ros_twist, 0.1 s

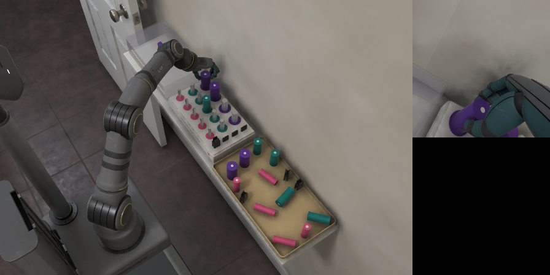R 562 276 99, 4 6 -100, 96 -28 3, 27, tips 13 19 104, 18 58 105, 3 59 105. Base. Camera 12 -651 1347, 28 48 -83, 83 -56 -4

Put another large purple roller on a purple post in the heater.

twist: {linear: {x: -0.001, y: 0.000, z: 0.008}, angular: {x: 0.00, y: 0.00, z: 0.00}}
gripper: {position: 0.025}
thumb: {thumb_x: 0.000, thumb_y: -0.036, thumb_z: 0.005}
index: {index_x: 0.005, index_y: 0.025, index_z: 0.005}
middle: {middle_x: 0.000, middle_y: 0.020, middle_z: 0.005}
cmd_vel: {linear: {x: 0.000, y: 0.000}, angular: {z: 0.00}}
